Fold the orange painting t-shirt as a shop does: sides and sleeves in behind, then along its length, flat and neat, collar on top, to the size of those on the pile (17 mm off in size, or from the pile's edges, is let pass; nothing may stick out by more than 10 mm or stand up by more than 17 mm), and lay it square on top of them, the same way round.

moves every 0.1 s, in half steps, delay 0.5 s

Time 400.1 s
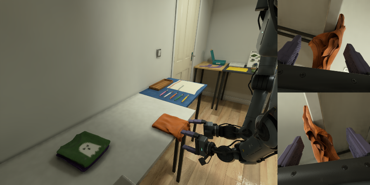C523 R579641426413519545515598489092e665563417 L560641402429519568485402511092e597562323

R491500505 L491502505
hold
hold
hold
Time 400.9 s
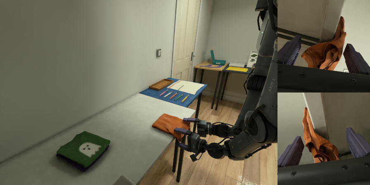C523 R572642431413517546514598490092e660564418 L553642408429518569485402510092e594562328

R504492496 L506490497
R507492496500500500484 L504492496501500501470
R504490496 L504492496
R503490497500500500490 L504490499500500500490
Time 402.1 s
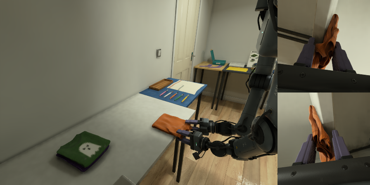C523 R575637429413518546515598490033e666563422 L555637406429517569486402510035e592563319

R499494499500500500510 L500494500500500500513
R500490500500500500508 L500488500500500500523
R503492500 L500486500
R503496497500500500503 L501488501500500500524
R504498496 L501494499
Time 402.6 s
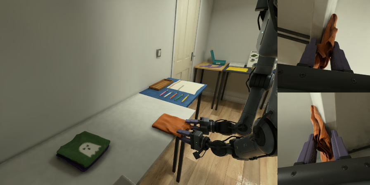C523 R575636429413518546514598490033e667563423 L555636406429517569486402510032e592563317

R504500496501500501483 L503498497
R501504499 L506498497
R499506501500500500490 L507498493
R499506501 L510500491
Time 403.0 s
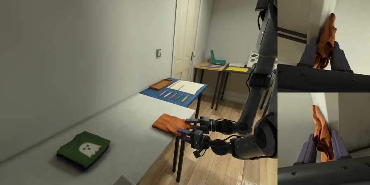C523 R575634429413518546514598490041e668562425 L555634406429517569486402510032e591563315

R500508500500500500492 L513500491
R499508499500500500492 L515500492
R500506500 L512500492500500500497
R500502500 L512500492
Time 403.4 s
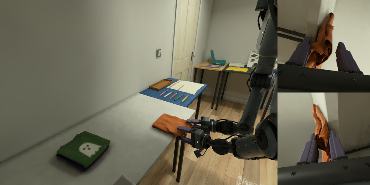C523 R576634429413517546514599490026e668562424 L556633406429517569486402510056e591563314

L512498492
L507498493
L504500496
L503500497
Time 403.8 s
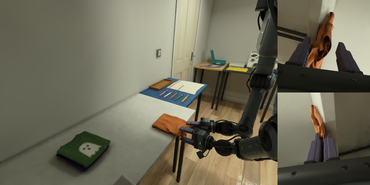C523 R575636429413517546514599490009e667563422 L559633404429517569486402510056e592563312

hold
hold
hold
hold
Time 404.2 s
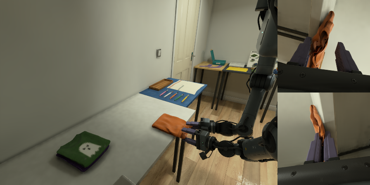C523 R575636429413517546514599490009e667563422 L561632402429517569486402510053e593562311

hold
L500502500500500500504
L500506500500500500508
L499508501
L499508501500500500514
L499510501
L499512501500500500513
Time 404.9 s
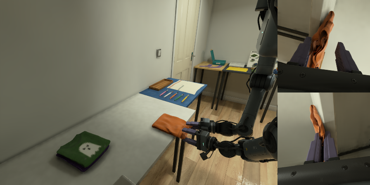C523 R575636429413517546514599490009e667563422 L561632402429517569486402510053e594562311

L499514501
L497516503500500500510
L493518504
L490518506500500500505
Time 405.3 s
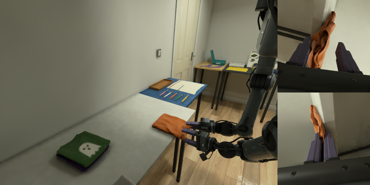C523 R575636429413517546514599490009e667563422 L561634402429517569486402510063e594562313

L487514509
L487508512
L482506513
L478504517
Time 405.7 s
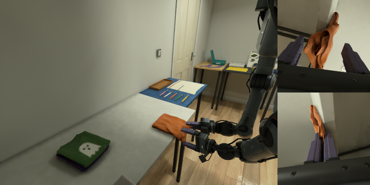C523 R575636429413517546514599490009e667563422 L561637402429517569486402510086e596562317

L476502516
L478500514
L481500512
L484500512
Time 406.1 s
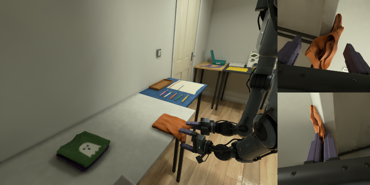C523 R575636429413517546514599490009e667563422 L558640404429517569486402510091e596562323

L485500510
L485500510
hold
hold
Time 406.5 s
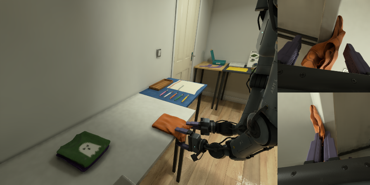C523 R575636429413517546514599490009e667563422 L553641408429517569486402510091e593563325

hold
hold
L500498500
L500496500500500500497
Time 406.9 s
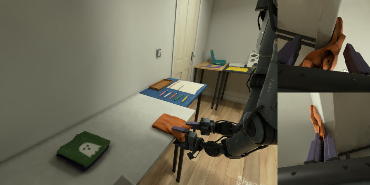C523 R575636429413517546514599490009e667563422 L550641410429517569486402510091e592563327

hold
L500496500
L503494500
L506494497500500500490
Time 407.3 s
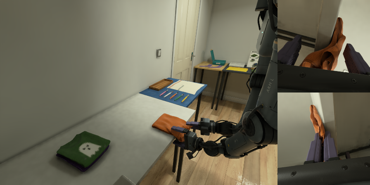C523 R575636429413517546514599490009e667563422 L550641410429517569486402510091e591563327

L507496493
L510494491500500500494
L515494490
L515494490500500500493
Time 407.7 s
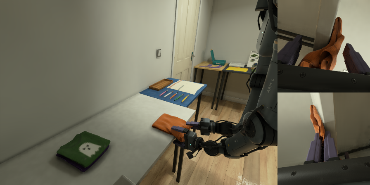C523 R575636429413517546514599490009e667563422 L550640410429517569486402510088e591563326

L512492492
L509492492500500500491
L507492493e496502493
L507492496501500501493e496500496
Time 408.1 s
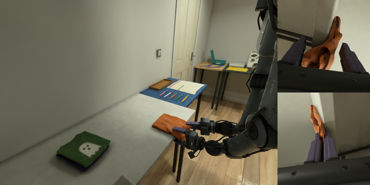C523 R575636429413517546514599490009e667563422 L551638409429517569486402510072e591563323

L503492497e499500493
L503492497500500500494e498500491
L503494497e499500493
L501496499500500500495e500500494
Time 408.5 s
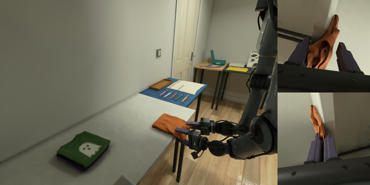C523 R575636429413517546514599490009e667563422 L554637407429518569485402510056e592563319

L501496499e499502496
hold
L500498500
hold
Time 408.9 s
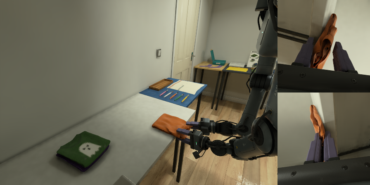C523 R575636429413517546514599490009e667563422 L555635406429517569486402510043e591563317

hold
L500502500500500500490
L499506501500500500479
L499508501
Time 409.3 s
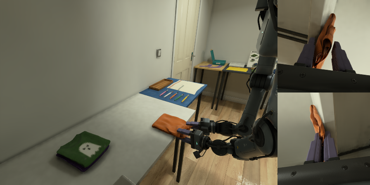C523 R575636429413517546514599490009e667563422 L555634406429517569486402510038e591563316

L501506501500500500471
L500506500
L500506500
hold
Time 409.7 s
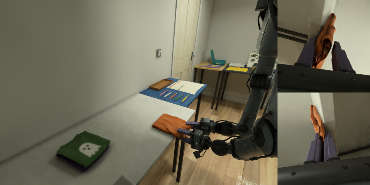C523 R575636429413517546514599490009e667563422 L555635406429517569486402510038e591563316

hold
L500500500500500500495
L500500500500500500495
L500500500500500500495
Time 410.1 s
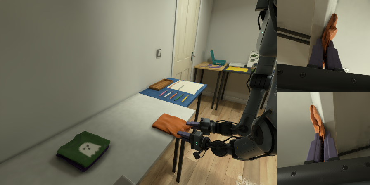C523 R575636429413517546514599490009e667563422 L555636406429517569486402510011e591563318

L500500500500500500495
L500502500500500500495
hold
hold
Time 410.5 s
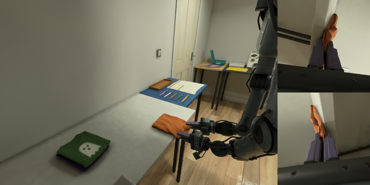C523 R575636429413517546514599490009e667563422 L556636406429517569486401510009e592563319

R499488501496500496500 L497488500496498496500
R497476503493500493500 L496478501492498491500
R497472505494500490500 L496474504492500488500
R493470504492500488500 L496472504494502490500
R491468505491500490500 L494470505494502490500
R491466505491500490500 L491468505492500488500
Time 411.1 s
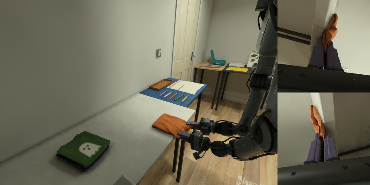C523 R575636429413517546514599490009e667563422 L555636406429517569486401510009e592563319

R493464507491500487500 L490466506489500488500
R491462508491500487500 L490464506488500487500
R487460509488500484500 L487462509488500484500
R484458512486500481500 L485462510488500481500
